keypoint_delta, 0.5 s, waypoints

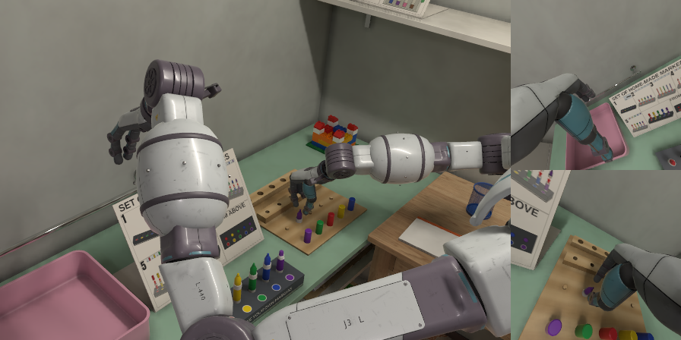R 201 980 1335, 1 100 0, -57 1 82, 14, tips 22 34 153, 23 82 155, 9 54 92. L -192 585 908, 0 100 0, 77 0 -64, 119, tips 22 14 152, 30 -130 154, 6 -130 154. Base. Camera 1050, 3 54 84, 100 -6 0

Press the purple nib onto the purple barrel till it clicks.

R500520499494501509505500492t500506500i501491500m500500500 L500500500 B500500500
